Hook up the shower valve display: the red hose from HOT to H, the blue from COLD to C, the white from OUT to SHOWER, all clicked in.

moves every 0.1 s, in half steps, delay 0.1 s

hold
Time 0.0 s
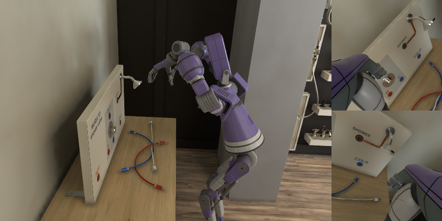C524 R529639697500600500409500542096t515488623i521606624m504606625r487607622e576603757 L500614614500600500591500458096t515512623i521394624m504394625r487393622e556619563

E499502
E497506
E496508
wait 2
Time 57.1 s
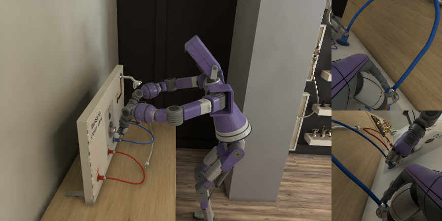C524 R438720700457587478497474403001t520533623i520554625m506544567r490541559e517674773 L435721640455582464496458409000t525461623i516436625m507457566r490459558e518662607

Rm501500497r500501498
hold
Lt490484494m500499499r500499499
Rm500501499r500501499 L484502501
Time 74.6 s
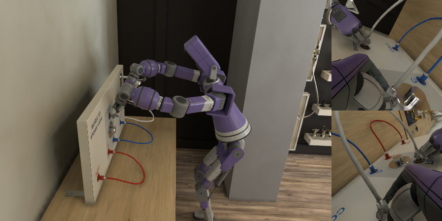C524 R436671681445581520502526403006t518530624i516557626m506545563r490543556e511634744 L434671622449586494497491400005t517467624i516440625m506454562r490457556e523645600

Rt500536484i507466480 Lt503466483i506534482
R494502506t499518494i503482493 L496502496t501482494i502518493
R500502506t500499500i499500500 L502502496t500501500i500500501
R502502506i500501500 L504500496i500499500
R502500504t501499500i500501500 L504500496t501502500i501499500
R512498502500504500500t501498499i500501499 L514500497t500502500i500500499
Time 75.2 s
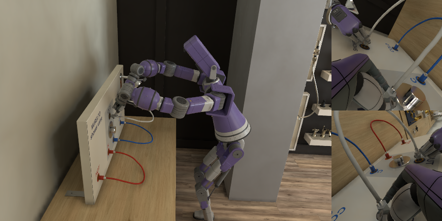C524 R437671681445581520502526403009t517528624i516559626m506545563r490543556e511634745 L434671622449586494497491400008t516469624i516437626m506454562r490457556e524645599

R522500501500506502500t501497500i500501499 L524500499t500503500i500499499
R524500499500506502500t499496500i499507499m500500502r500498504e505480518 L526500499500502500500t499504500i499497499m500500503r500502504
R520502499500506502500t497502501i500499500m500499512r500497510e505486516 L520500499t498498501i499501500m500502512r500503510
Rt498504501i499500500e502488504 L508502500t498496500i499500500
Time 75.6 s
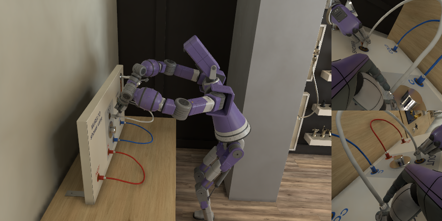C524 R440671682445580522499526403013t518525624i515562625m506545563r490543557e512632749 L438671622449586493498491400012t516472624i516435625m506454563r490457556e528646595

R500504500i500499500 Lt499495500i500499500
Rt500506500i500502500 L496498500t500495500i500499500r500500502
Rt500506500i500502500 Lt500496500
R500500500t500506500 Lt500496500
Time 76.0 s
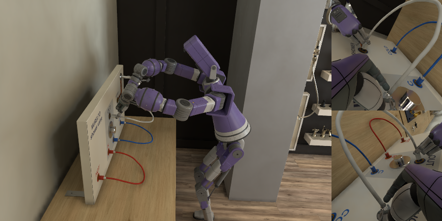C524 R441671681445580523497526403009t516530625i515563626m506544574r490540566e512631749 L439671621449586494497491400007t515467624i515434625m506457574r490460566e528646594

Rt500505500 L500500500t500496500
R494498500t499502500i500499500 L496500500t500496500
R490498502t500505498i501494499m500499499r500500499 L490500500t500496500
R488500502t501512495i502487496m500500497r500500497 L488500500t500498499i500504499
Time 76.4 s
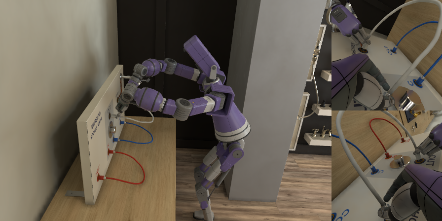C524 R441671682445580523497526403004t516535625i515564626m506544574r490540566e512631749 L438671622449586494497491400003t515463625i515434626m506456574r490460566e528646595

R486500505t501518493i503482494m500500497 L486498501t500493497i501510497m500500498r500500499
R484500505t500518493i502483493m500500497r500500497 L484500503t499487494i502517495m500500497r500500497
R480500507i502484494m500500497r500500497 L482500503t499482492i503520493m500500497
R476500507m500500497 L480502501i503518494m500500497r500500497
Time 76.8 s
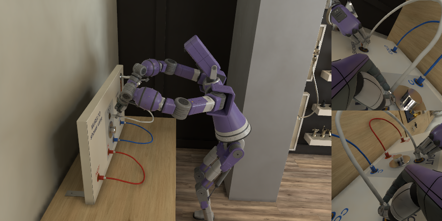C524 R440671682445581523497526403000t517538624i517559624m506544571r490540563e512632748 L437671622450586494497491400001t518462624i515436625m506456573r490460565e526645597

R470502507m500500497r500500497 L476502501m500500497r500500497
R468502507m500500497r500500497 L474502501t497483493m500500497
R464504509 L472502501m500500497r500500497
R460504509m500500497r500501498 L468504501t497483493i501519493m500500497r500499497
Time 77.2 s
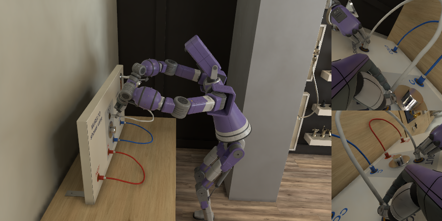C524 R439670682446581523498526403000t518537624i517558624m507544568r490540560e512633746 L436670622450586494496491400000t520461623i517436625m506456569r490460561e524645599

R456504510 L466504501
Rm500500497r500501498 Li502519494m500500497r500499498
hold
Lm500500497r500499498
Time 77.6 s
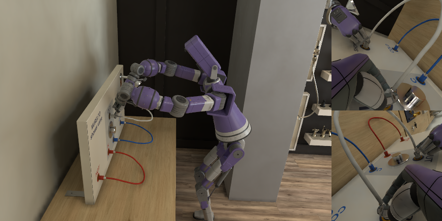C524 R436670681446581522498526403000t519536624i517557624m507544565r490541557e512633744 L434670622450586494496491400000t524461623i515436625m506456566r490459558e522644602

Rt499519493m500501499r500502499 L484504501
hold
Lm500499499r500499499
hold
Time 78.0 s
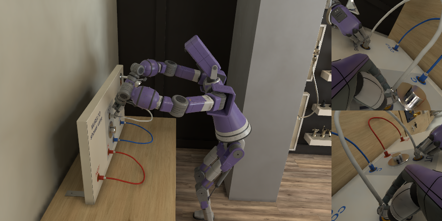C524 R436670682446581522498526403000t519537624i517557624m507545563r490543556e511634744 L434670622450586494496491400000t524461623i516436625m506456563r490458556e522644602

hold
R486504509 L488504500t495489496i501512496
R496504508 L492504500t499497499i500503499
R498504508 L496504500t500501500i500499500
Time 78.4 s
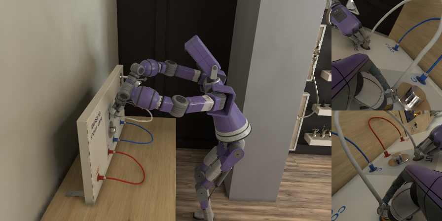C524 R437670682445581523498526403000t518537624i517558624m507545563r490543555e512633745 L434670622450586494496491400001t524461623i516436625m506455562r490457555e522644601

L502502500t500501500i501499500e510496488
L512502500t499502500i500498500
L524502499t499502500i500498500
L528502501t497511500i500494500m500501503r500501503
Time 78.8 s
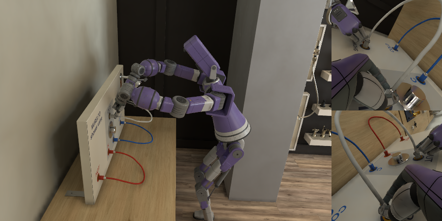C524 R437671682445580523497525403000t517538624i516559624m507545563r490543555e512633747 L434670622449586494497491400004t525463624i516434625m506455562r490457555e525644599

L524500501t494511501i500495500m500501506r500501505
L514500501t493510501i500498500r500501506
Lt494505500i499501500m500500506r500501506
Lt496502500m500500506r500501505
